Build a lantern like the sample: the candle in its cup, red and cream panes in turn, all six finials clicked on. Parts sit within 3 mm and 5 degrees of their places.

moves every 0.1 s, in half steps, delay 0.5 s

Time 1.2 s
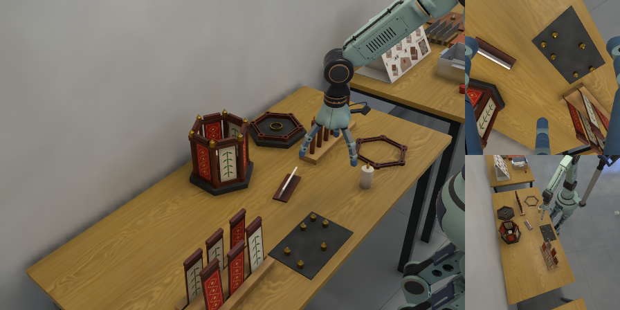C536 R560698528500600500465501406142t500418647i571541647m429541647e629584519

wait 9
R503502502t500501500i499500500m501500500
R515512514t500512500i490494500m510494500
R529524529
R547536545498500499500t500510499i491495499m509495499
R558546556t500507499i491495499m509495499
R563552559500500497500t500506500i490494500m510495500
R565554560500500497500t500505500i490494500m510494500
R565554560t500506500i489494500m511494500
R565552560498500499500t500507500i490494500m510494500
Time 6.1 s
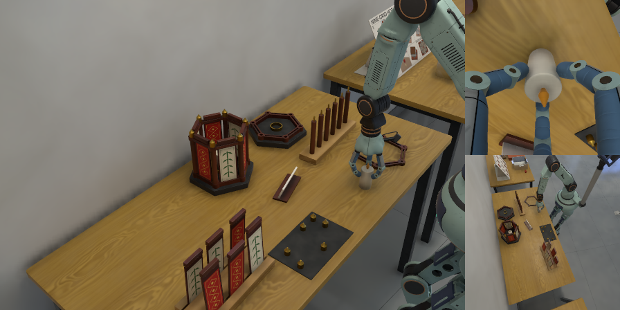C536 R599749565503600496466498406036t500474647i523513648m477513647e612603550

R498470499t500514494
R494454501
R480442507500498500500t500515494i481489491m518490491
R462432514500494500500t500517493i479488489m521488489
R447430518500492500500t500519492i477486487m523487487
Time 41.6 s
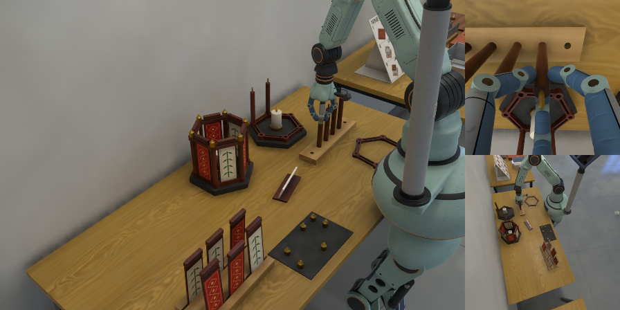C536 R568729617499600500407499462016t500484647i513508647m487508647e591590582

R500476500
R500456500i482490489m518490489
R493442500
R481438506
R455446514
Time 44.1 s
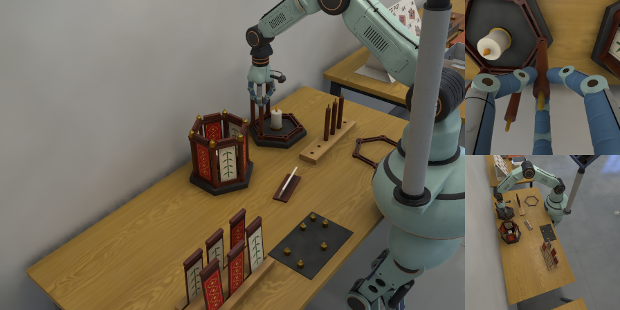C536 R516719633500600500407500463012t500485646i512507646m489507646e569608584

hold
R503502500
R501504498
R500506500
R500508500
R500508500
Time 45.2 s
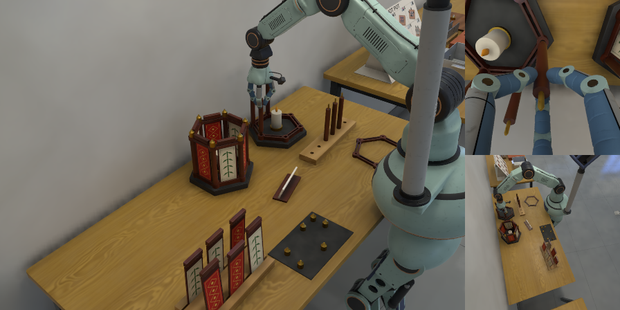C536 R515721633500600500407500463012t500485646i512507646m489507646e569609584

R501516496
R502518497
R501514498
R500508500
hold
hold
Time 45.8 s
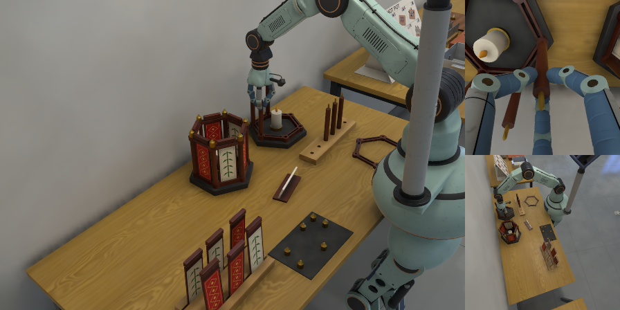C536 R515723633500600500407500463012t500485646i512507646m489507646e568610584

Rt500507497i491494495m510495495
Rt500499500i499500500m501500500
R500502500t500498500i502501500m498501500
Rt500496500i503502500m496502500
Rt500494500i507504500m493504500
Rt500494500i507504500m493504500
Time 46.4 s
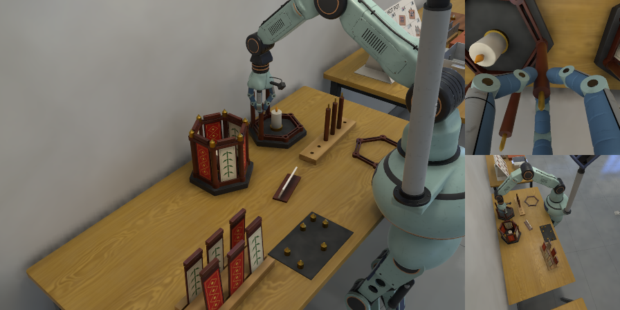C536 R515725633500600500407500463012t500485646i512507646m489507646e567611585

Rt500497500i505502500
Ri502501500m498501500
R500498500
R500494500
R500484500
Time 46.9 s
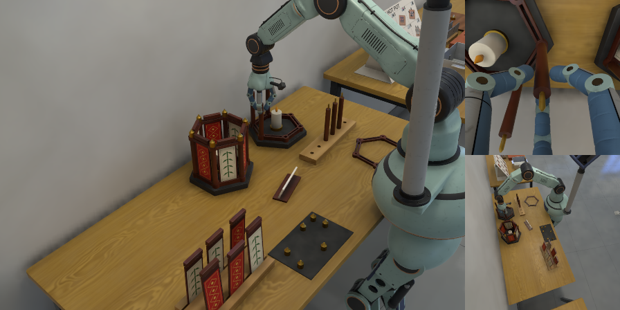C536 R515725633500600500407500463024t500479646i517510646m483510647e567611585

R500472500
R500456500
R500438500
R513432502
R535442506
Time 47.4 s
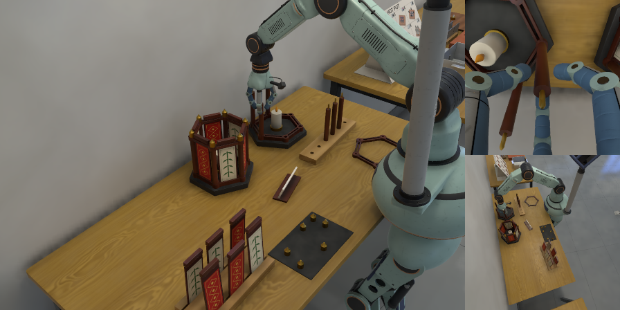C536 R515724633500600500407500463030t500477646i520511646m480512647e568611585

R562460511
R582476516
R598488518
R605496520
R603500519
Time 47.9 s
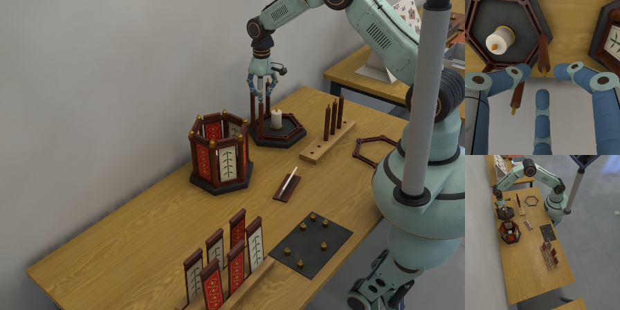C536 R518710633500600500407500463030t500477646i520511646m480512647e571604582

R600504519
R602508521
R603510519
R603512519
R601514518501500498500
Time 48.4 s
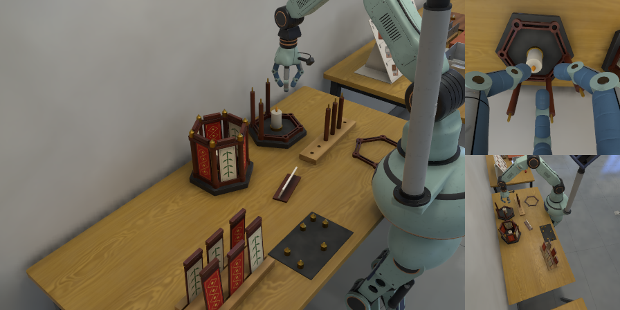C536 R542705638499600500407499463030t500477646i520511646m480512647e584593581

R598518518
R594522518
R580522517
R559522511
R532516507
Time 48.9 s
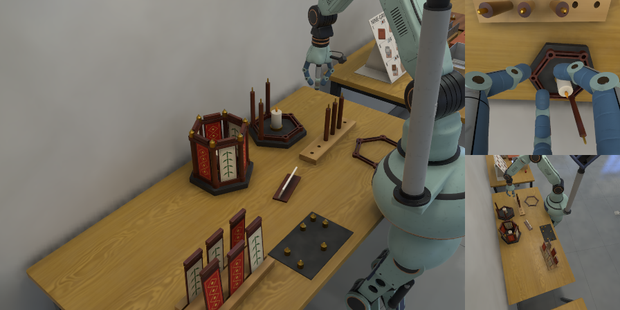C536 R570708643499600500407499462030t500477646i520511646m480512647e597588583

R512508501
hold
hold
R500500500
R500510500
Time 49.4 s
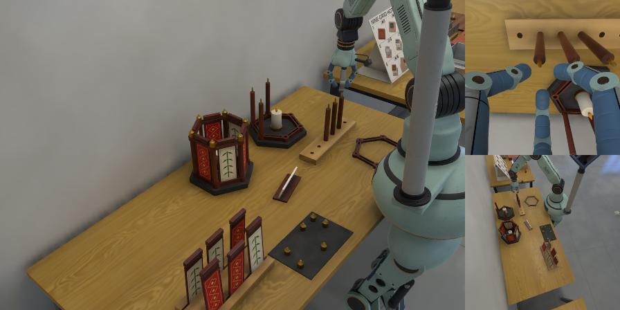C536 R590714647499600500407499462030t500477646i520511646m480512647e606588587

R500528500
R498544499
R498554499
R501554498
R501544498
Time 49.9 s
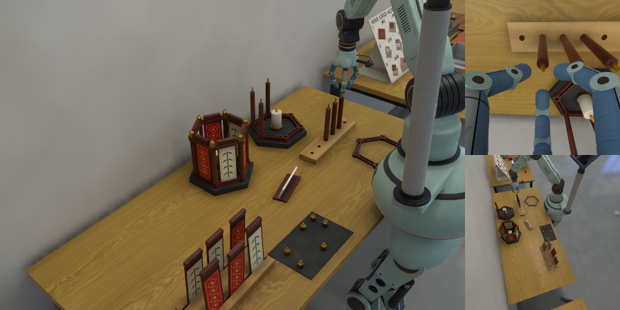C536 R591714647500600500407500462030t500477646i520511646m480512647e606589588

R500528500
R500512500
hold
hold
hold
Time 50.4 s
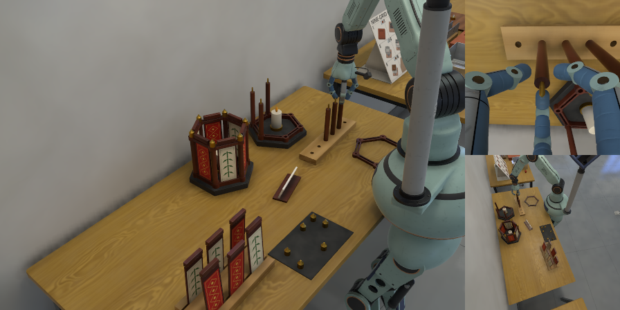C536 R591727646500600500407500462030t500477646i520511646m480512647e605595594

Rt500511500i491495500m509495500
Rt500503499i496498498m505497498
Rt500503500i497498500m503498500
Rt500504500i496498500m504498500
Rt500503501i498499501m502499501
Rt500504500i496498500m504498500
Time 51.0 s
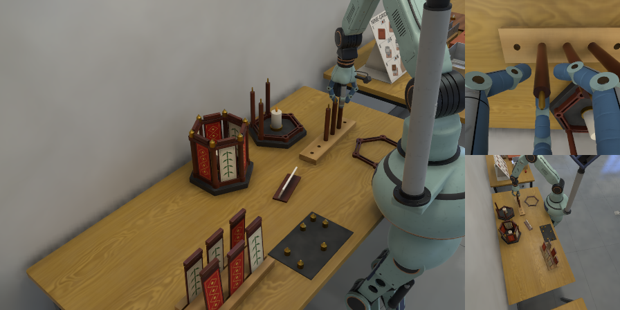C536 R591729646500600500407500462030t500477646i520511646m480512647e604597596

Rt500504498i495497497m505497497
Rt500509495i488493493m512493493
Rt500514492i482489488m518489488
hold
R500498500
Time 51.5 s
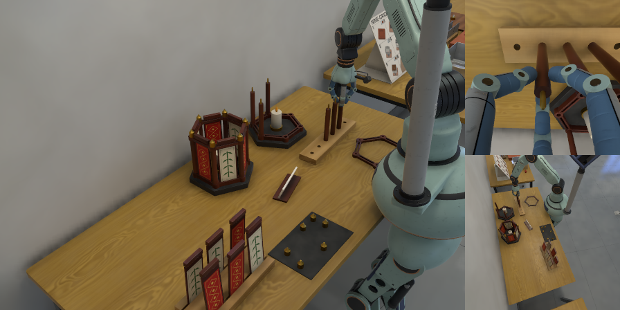C536 R591729646500600500407500462016t500484647i514508647m486508647e604597596

R500492500
R500478500
R500460500
R496444502
R492434504
R470440513
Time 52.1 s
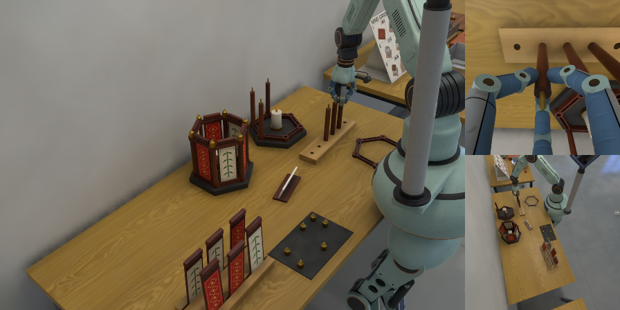C536 R591729646500600500407500462012t500486646i512507646m488507646e604597596

R440456528
R415474541
R404490546
R399500545
R399506545
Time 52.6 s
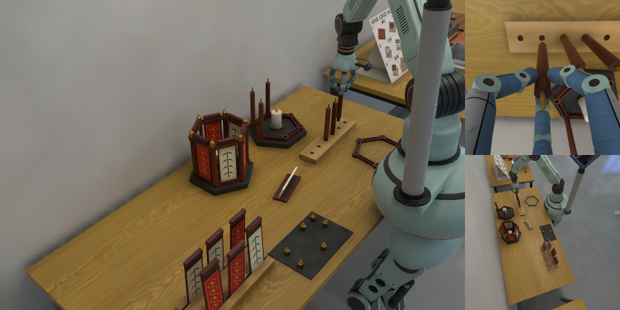C536 R590716647500600500407500462012t500486646i512507646m488507646e606590590

R402514544
R406524542
R424532536
R451534523
R476526512
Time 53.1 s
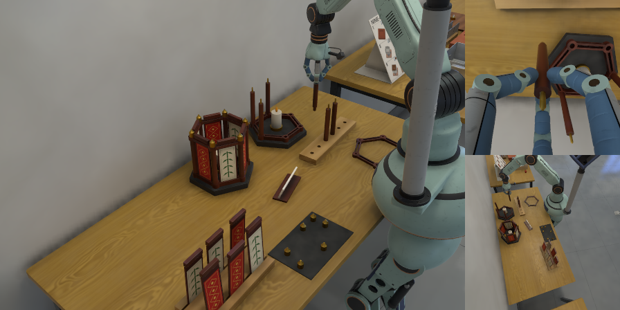C536 R566711658501600500407500463012t500486646i512507646m488507646e596596593

R492512504
hold
R500500500
hold
R503500500
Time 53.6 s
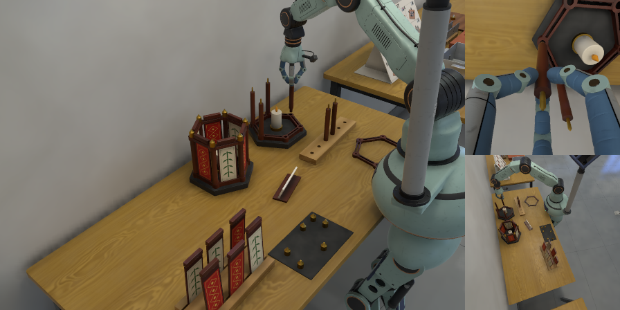C536 R546718667501600500407500463012t500486646i512507646m488507646e585613600

R505502496
R505502496
R503504500
R500504500
R500506500
R500508500
